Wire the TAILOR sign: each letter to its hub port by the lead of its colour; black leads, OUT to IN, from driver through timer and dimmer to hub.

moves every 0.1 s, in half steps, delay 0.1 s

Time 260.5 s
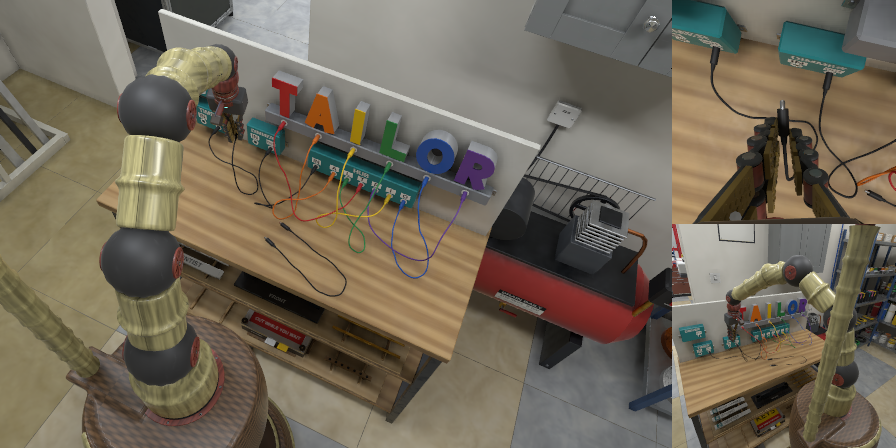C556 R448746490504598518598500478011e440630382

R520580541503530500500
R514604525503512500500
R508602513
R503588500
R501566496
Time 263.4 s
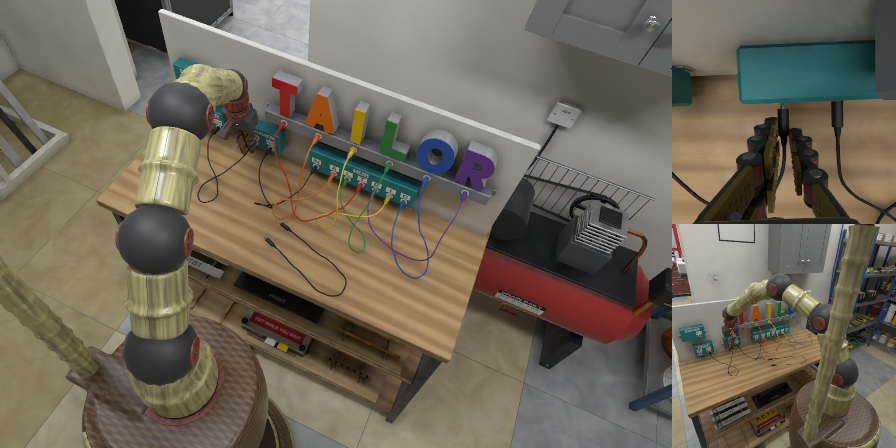C556 R453774503508598517591500460011e442649401

R510490517506502499500
R510490517
R508490516
R508490516507500497500
R508490516
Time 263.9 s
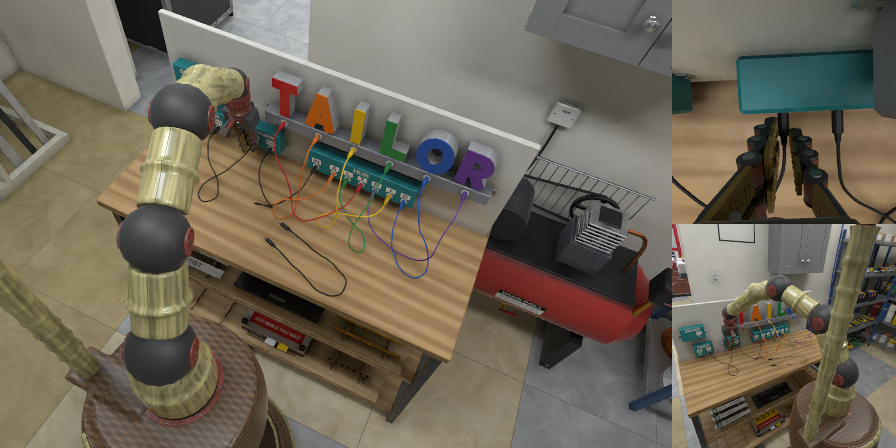C556 R454773504507598517591500459011e443650403

R509490519
hold
hold
hold
hold
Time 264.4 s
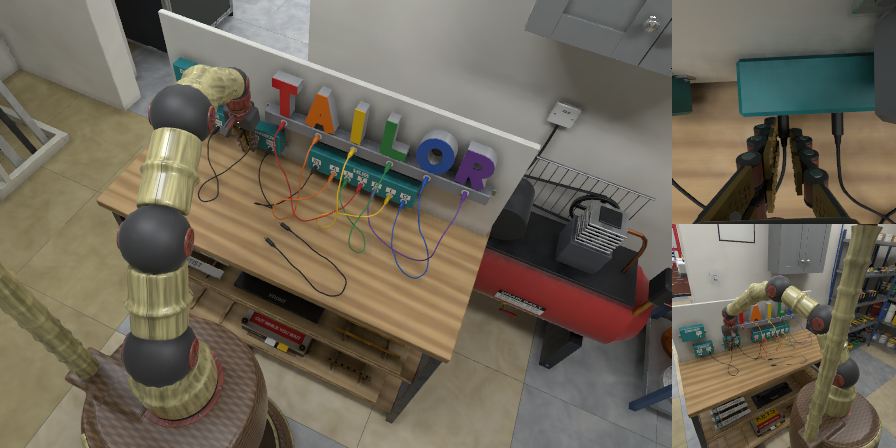C556 R454774505508598517591500459011e443651403

R504488505510500497500
R500488497512498496511
R499488494
hold
hold
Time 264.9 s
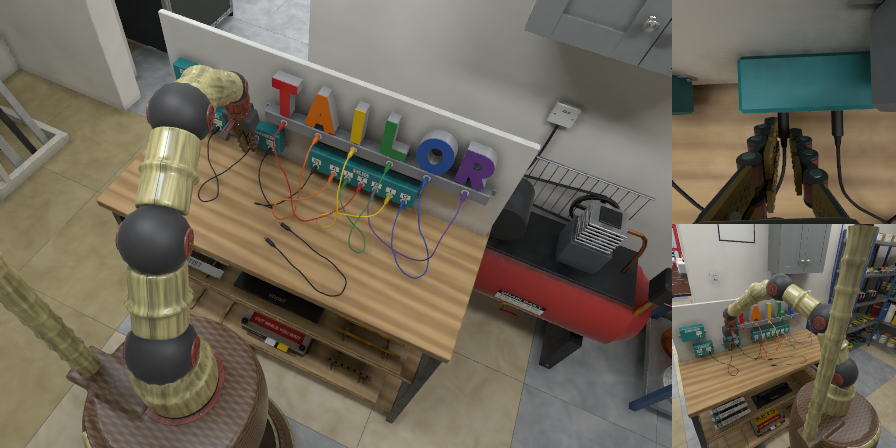C556 R454773505509597521591501460012e442649401

hold
hold
R500494497
R501474496
R499446494
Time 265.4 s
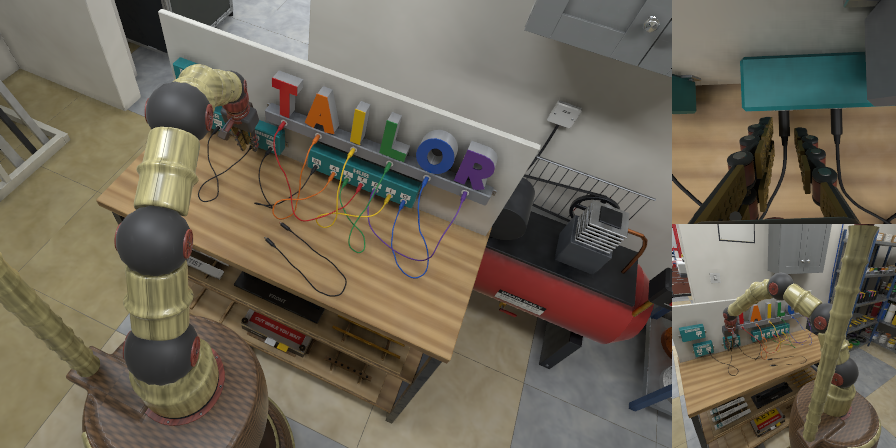C556 R454772504509597522591501460022e442648400

R498414489
R497398483500500500524
R501388478
R506390467498498499500
R513406443498486499500
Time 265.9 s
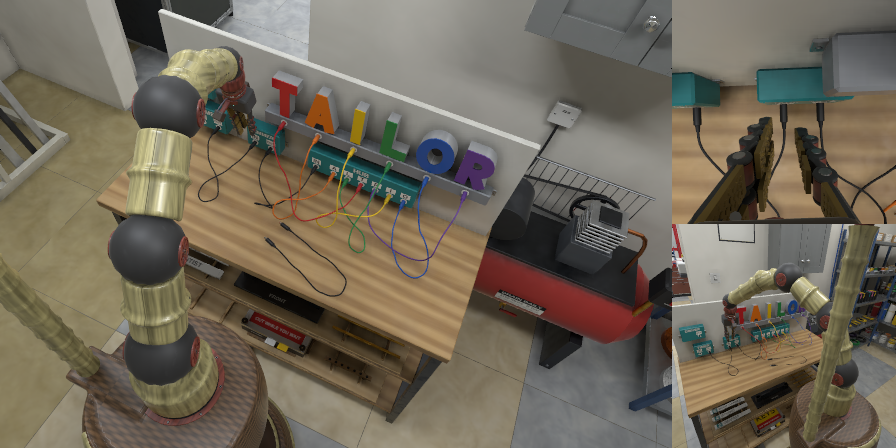C556 R453750501509597523592501460025e441638391

R521426422497474500500
R530458401496462502500
R534488397494456501500
R536522396496454499500
R533540401496454499500
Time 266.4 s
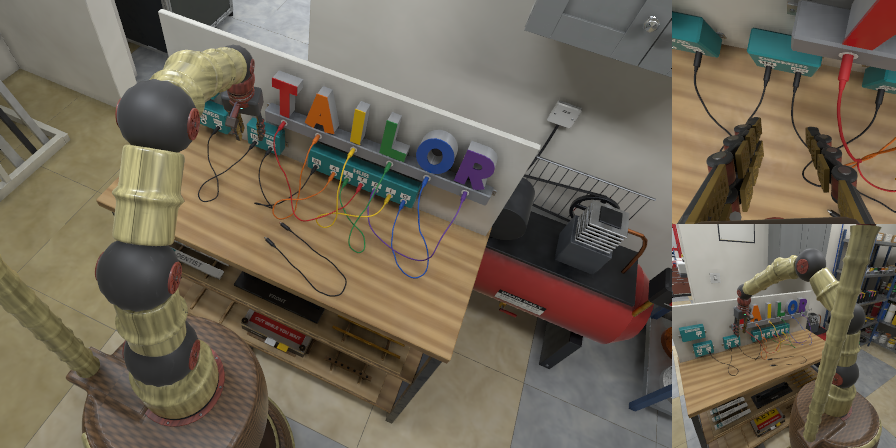C556 R459738480503597523599500487046e444624372

R533550401496456499500
R533548401496456499500
R534548399496456499500
R534546399496456499500
R533548401497456498500
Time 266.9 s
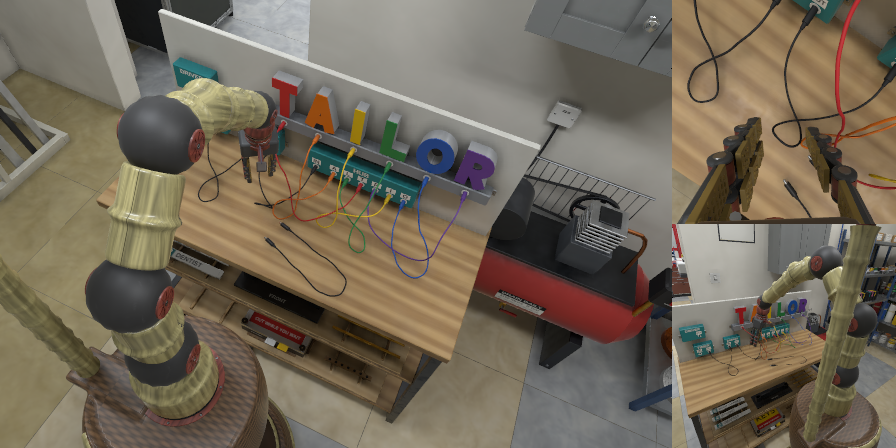C556 R468752453493598519596501529046e449621359

R533550401497456498500
R532550403495456497500
R532554405495456497500
R529560417497458498500
R524568431497464498500
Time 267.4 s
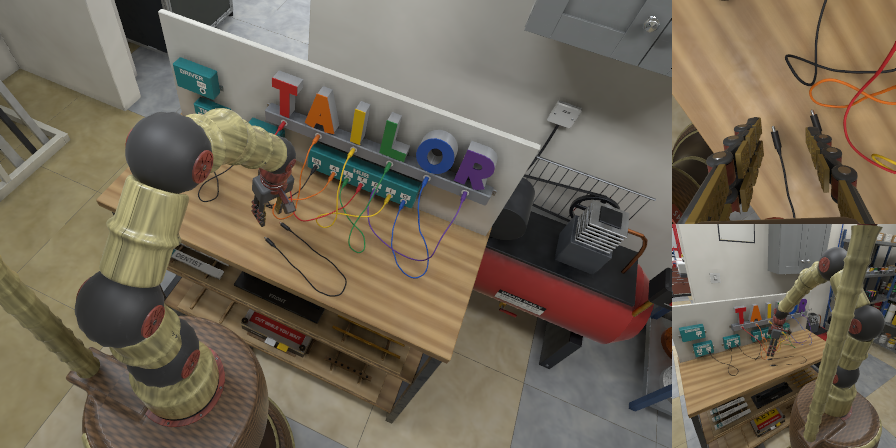C556 R476766430488598514578500563046e453623354

R515562454497474498500
R507552476498484499500
R503530492
hold
hold
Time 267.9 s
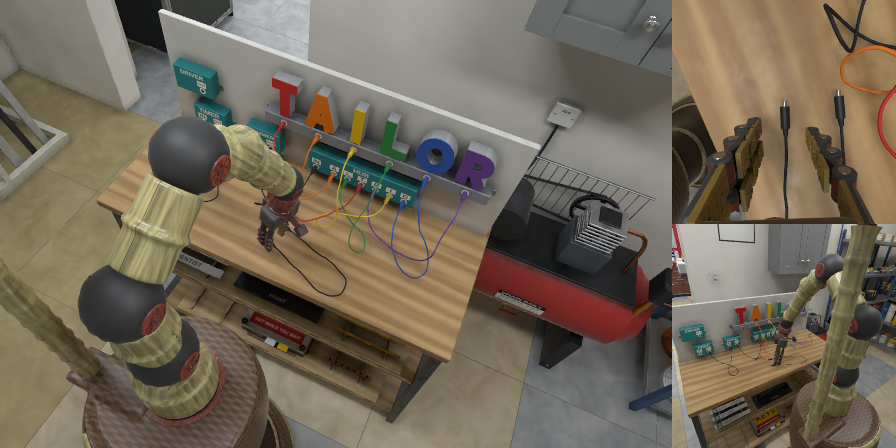C556 R478778424487599511569501573046e457627358

hold
hold
R500516500498502496476
R502532501496502495500
R500542500496502495500
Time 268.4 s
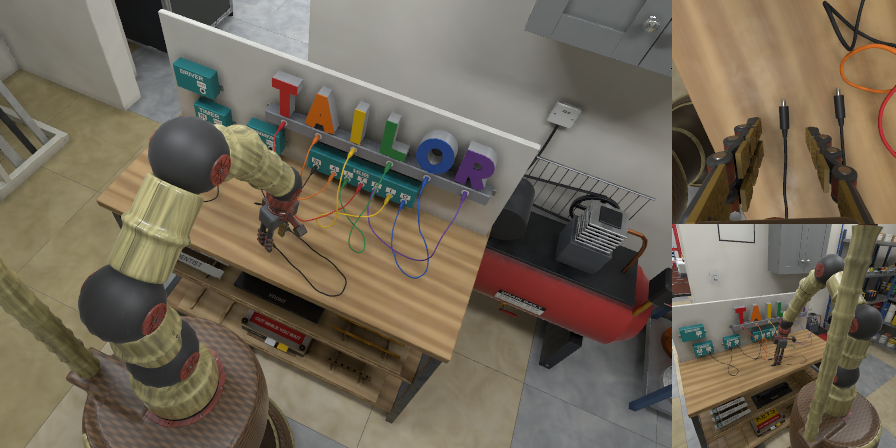C556 R478780424489599510569500572046e457628358

R500536500
R500524497
R501510498501500498500
R503504500501500498463
hold
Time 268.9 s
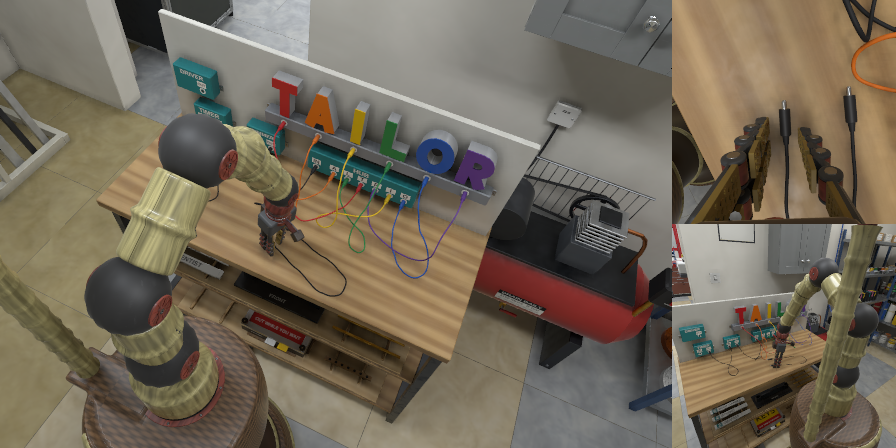C556 R478786424491599508570500571021e458631364

hold
hold
hold
hold
hold
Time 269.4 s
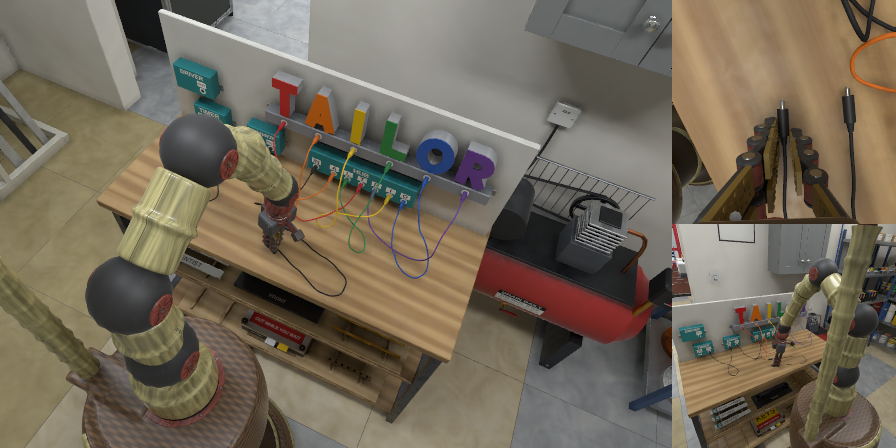C556 R478787424491599508570500571011e459632364

hold
R500474497
R497446498
R486412500502504501500
R470396501502510501500
R454392507502518501500
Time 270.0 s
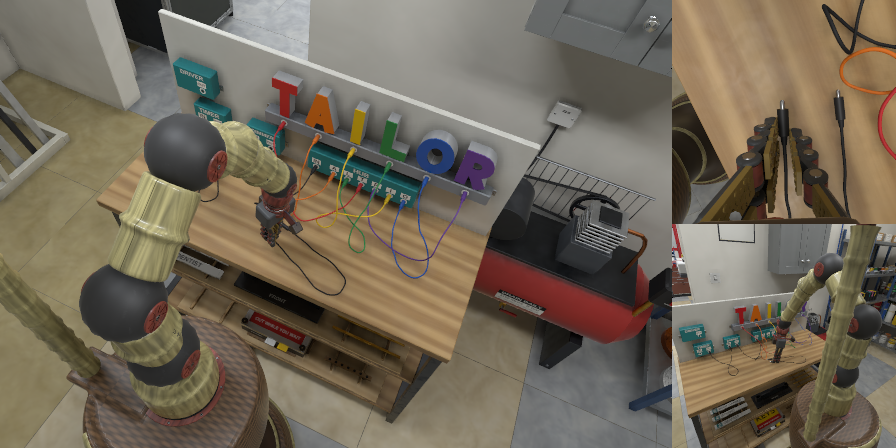C556 R476775425491599510571499570011e455627358

R439398511499526502500
R426408514500530503500
R416416515500530503500
R409424514502530504500
R404428515501530506500
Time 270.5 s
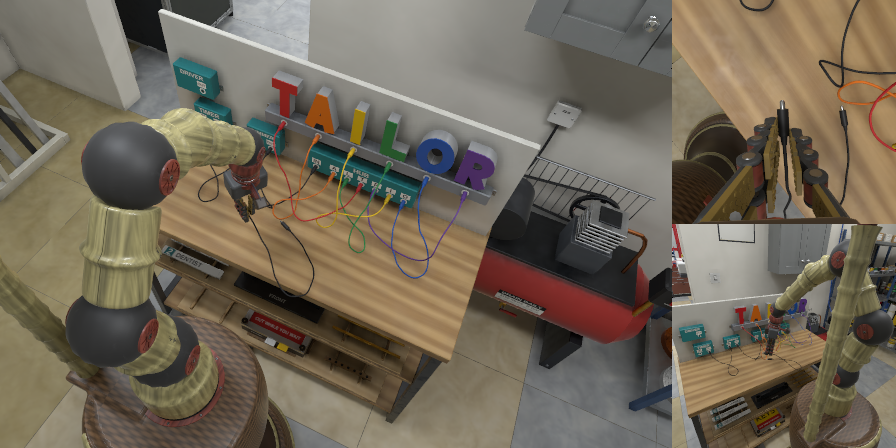C556 R459752428494599513585498552011e444617342

R404430518502530504500
R403430520502530504500
R405430521502530504500
R403430523502530504500
R405430524500532503500
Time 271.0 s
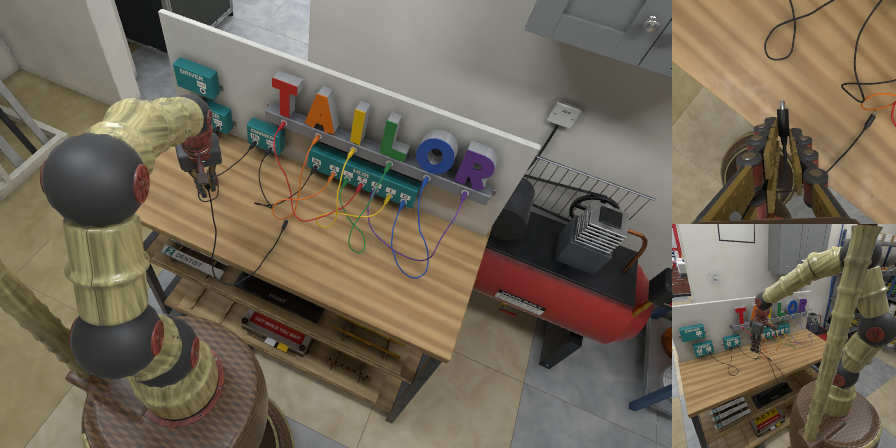C556 R433733434497599516597499525011e437612332

R406430526500532503500
R407428528502530504500
R407430528503530502500
R409430529503530502500
R409428529503530502500
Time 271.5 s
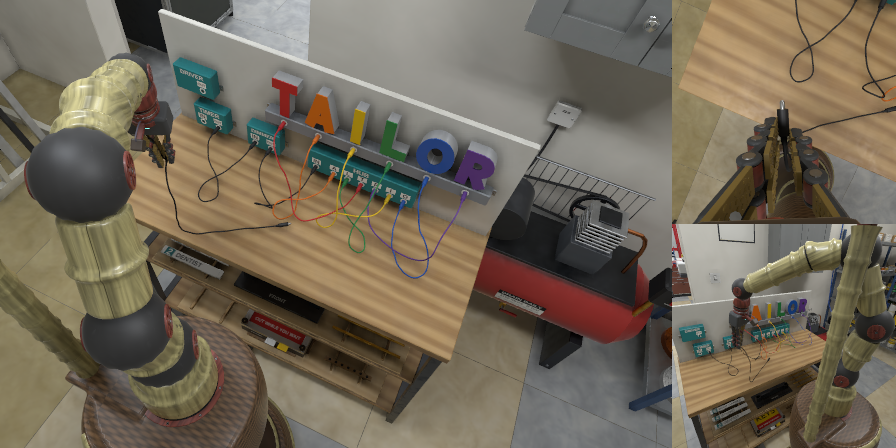C556 R411718441501598518600498501011e434611333

R410428530503530502500
R410430530502530501500
R413432534502530501500
R412440541502530501500
R423462558502528501500
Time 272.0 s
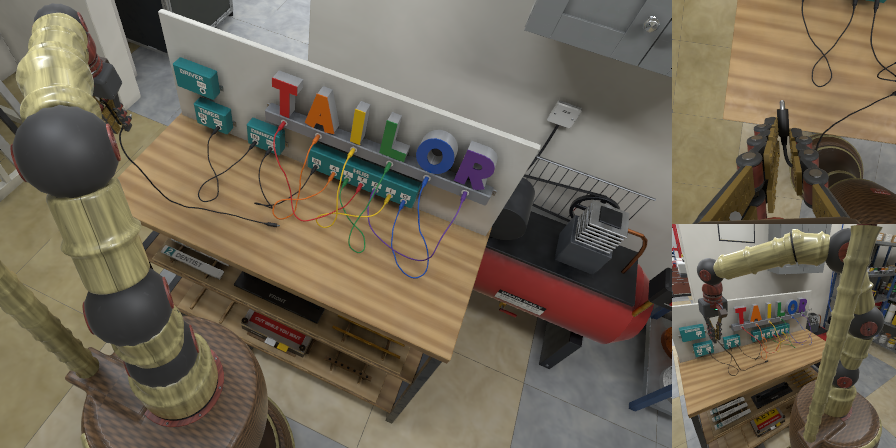C556 R388701450506598518597499474011e428611342

R438492574502524501500
R473532584503518502500
R507564581503510502500
R533582572
R541586563
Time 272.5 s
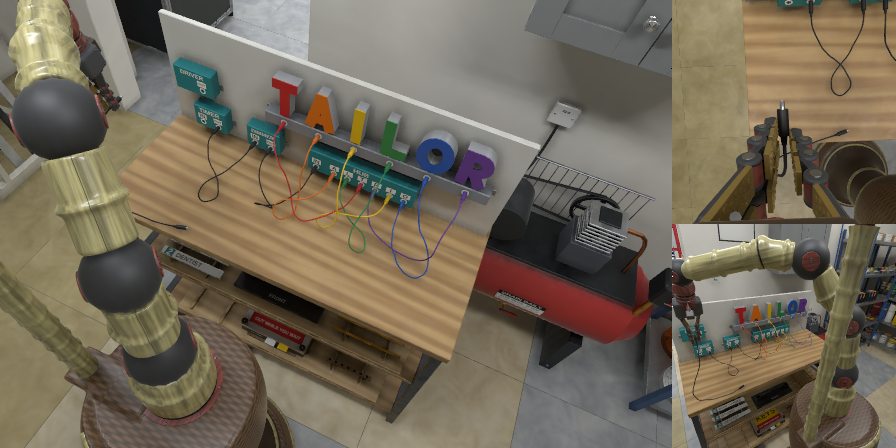C556 R379707469509598517591499459011e418617361

R545588561
R545588561
R545590561
R545590561
R545588561
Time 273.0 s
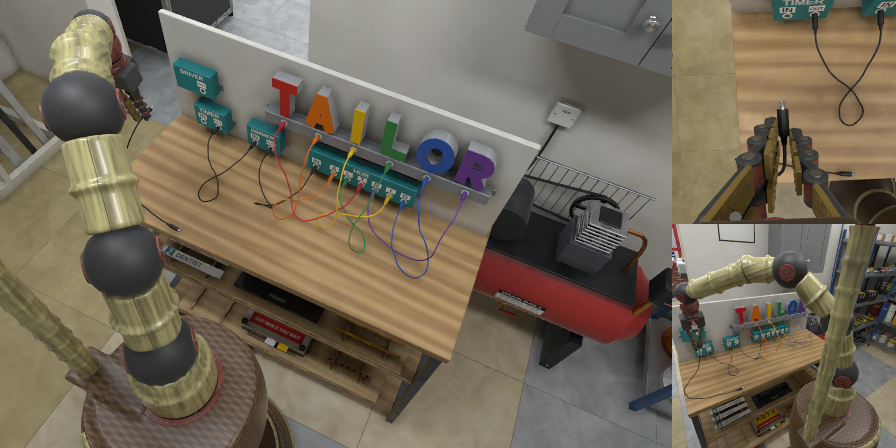C556 R390732487508598518591499459011e417629380

R545588561
R545588561
R544590563
R543590564
R541588563
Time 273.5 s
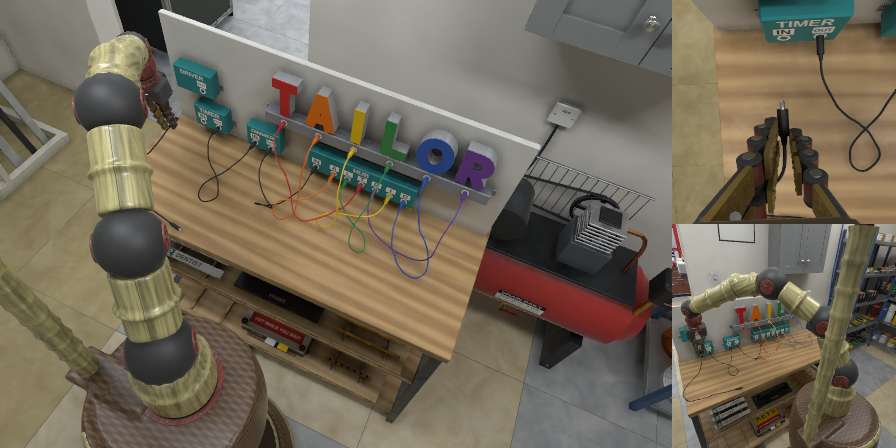C556 R400755503508598517591500459011e418644397

R538584561
R536578557
R530564548
R524548536
R513524519
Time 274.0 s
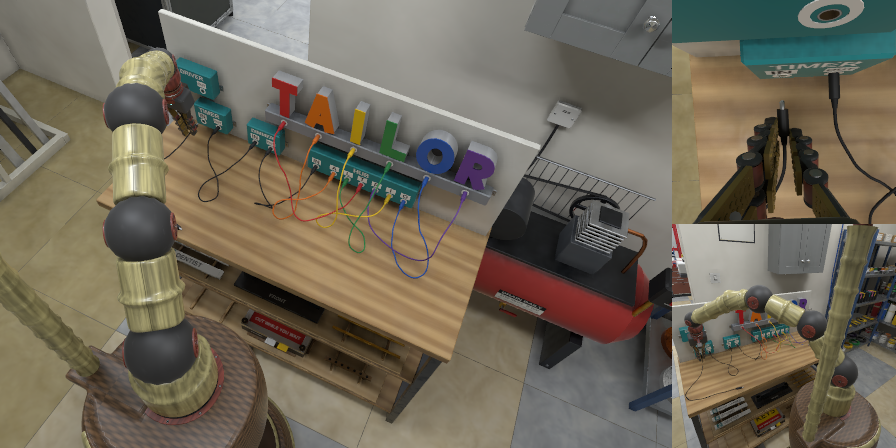C556 R407772517508598518591500459011e420658409

hold
hold
hold
hold
hold
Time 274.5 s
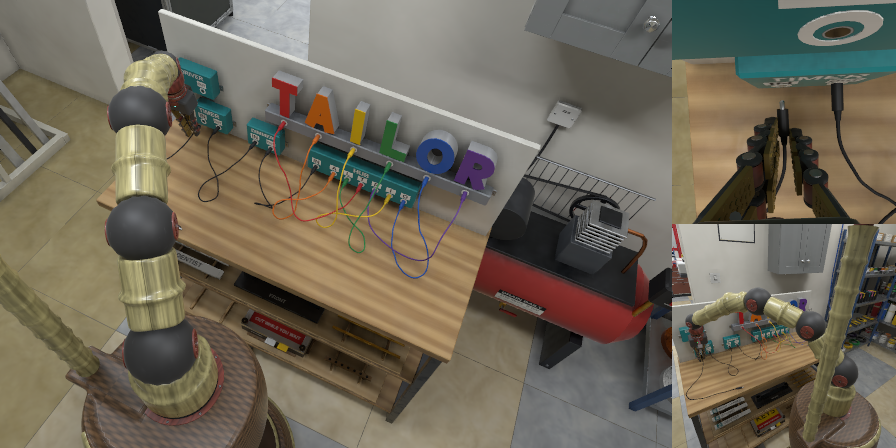C556 R408774518508598518591500459011e420661411

R506494509494500501500
R510492517489500505500
R513494519
R510496514
R505492506503500500500
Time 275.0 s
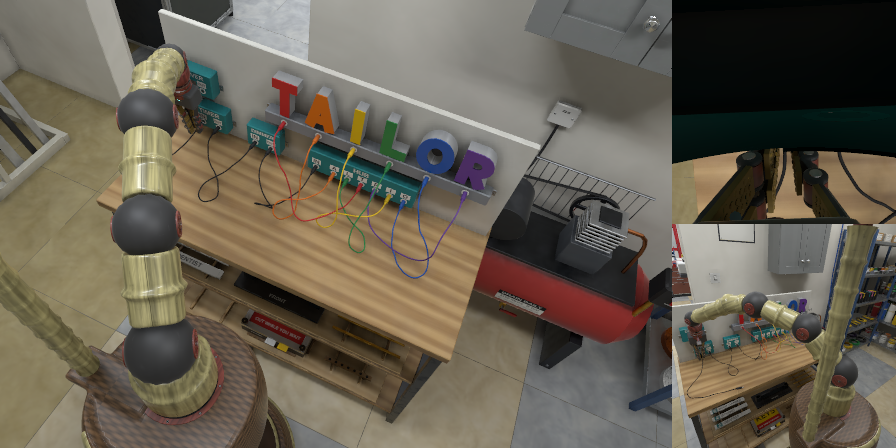C556 R410775522506599513591500459011e421666415

R504490508507500497500
R505490506508500496500
R507490507511500495500
R508488513
R510486517
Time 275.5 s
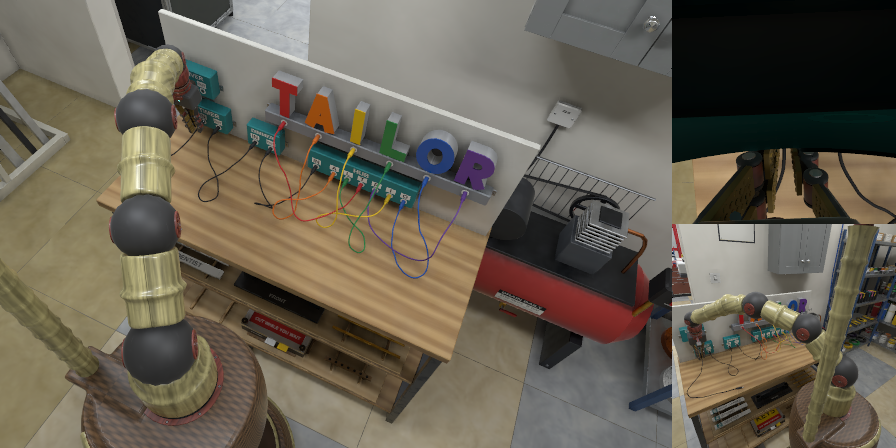C556 R410775523508598516591499459011e421666415

R512486518
R512490518
R510490514
R508490516507502497500
R509490519
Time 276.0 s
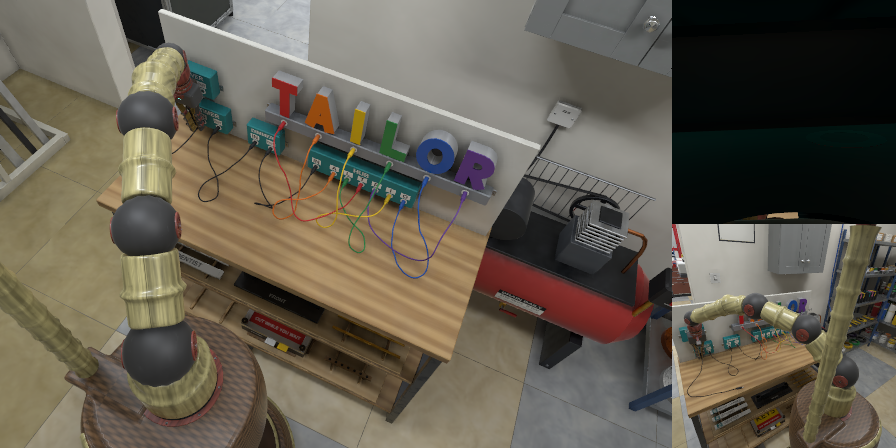C556 R411774524508598516591499459011e421668416

R509492519510500497500
hold
hold
hold
R505490506508500499500
R502490501511500498511
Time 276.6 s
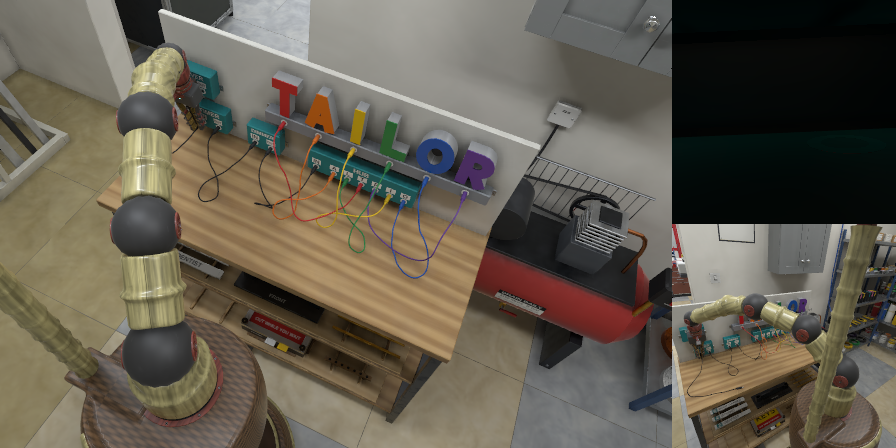C556 R411774525509598517591499459011e421667416

R501490498511502498500
hold
hold
hold
hold
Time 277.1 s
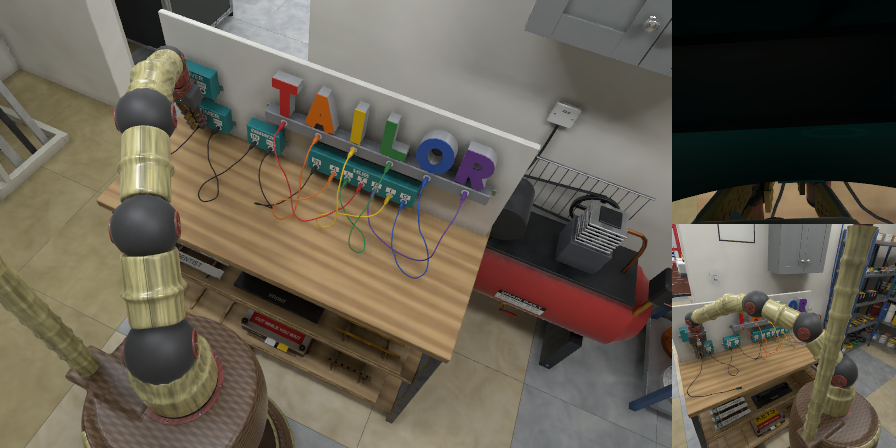C556 R411773525509597521591500458017e421664414

R497492493503498500524
R495476479
R493458458500504500500
R490454427499520502500
R490470400497540500500
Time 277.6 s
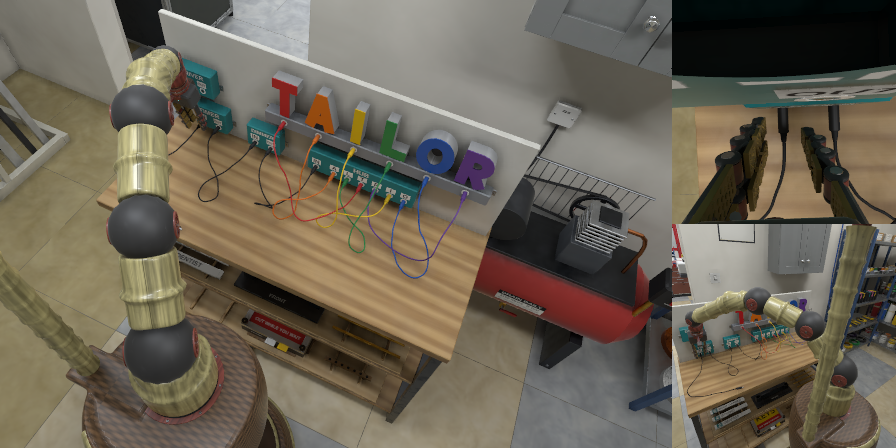C556 R410770522510597522591501458041e421659410

R492486387496556502500
R492498387496568502500
R495504389496574502500
R493506388495576504500
R495504386497576505500
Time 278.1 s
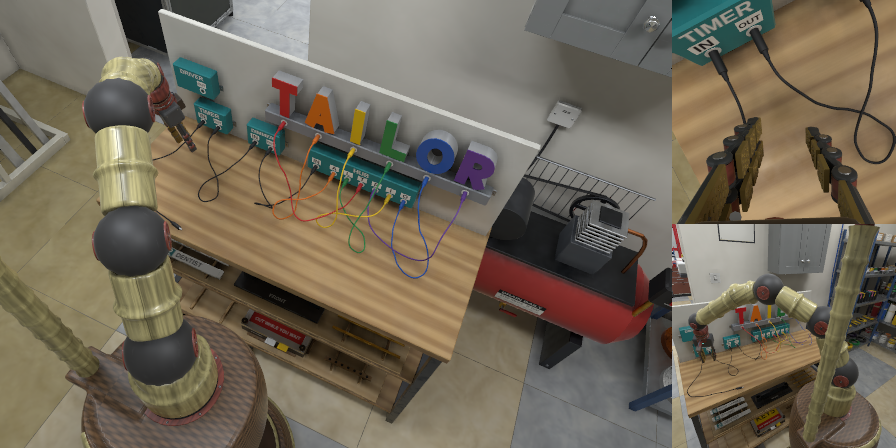C556 R408767493518598513556501417046e418644394

R495504386497576505500
R493504385498576503500
R492504387498576503500
R492508387498576503500
R492508389498574506500
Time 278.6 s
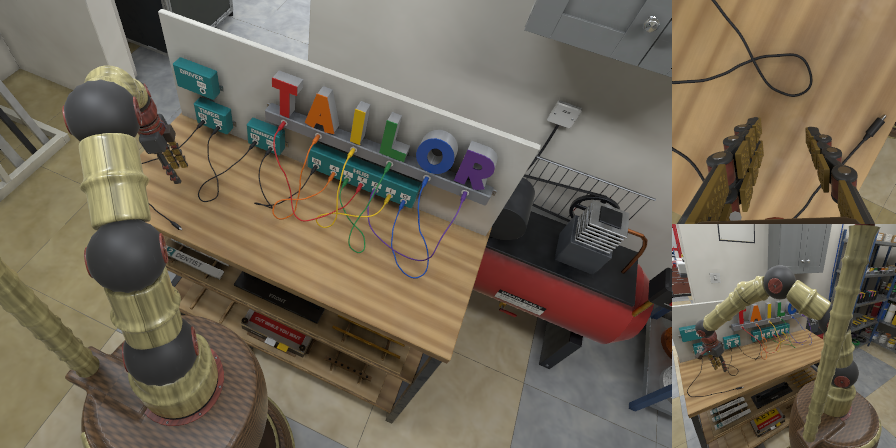C556 R406768465519598500494502400046e418636382

R493518392499572504500
R494528401499568504500
R496540426498552503500
R498542454499534502500
R499528480499516502500
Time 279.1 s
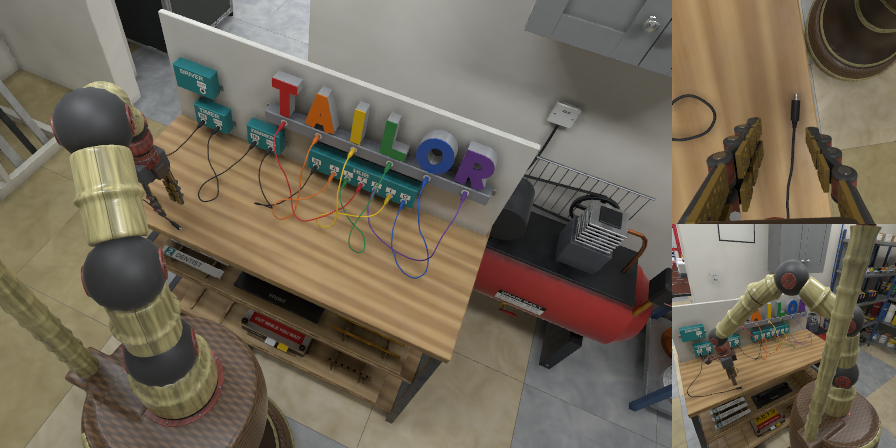C556 R404775442514599492443501418046e418634376

hold
hold
R501494496
hold
hold
